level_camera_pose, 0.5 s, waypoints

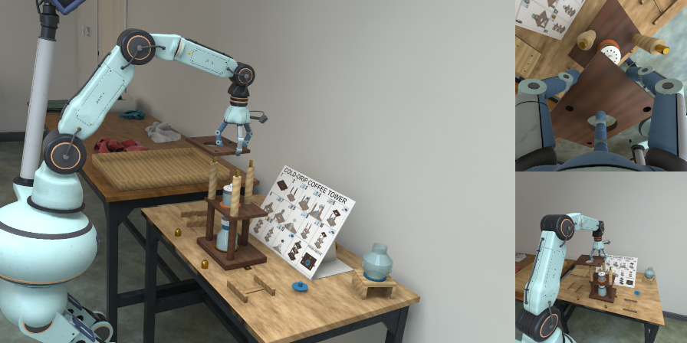R -36 453 1694, -1 100 0, -71 0 -70, 74, tips 0 -42 146, 41 23 146, -40 22 146. Base. Camera 839, 3 30 95, 100 -9 0
R491613674499600500429500430074t500500500i500500500m500500500 B500500500

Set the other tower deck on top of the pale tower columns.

R494617669500600500425500433059t500533488i454476479m545477479
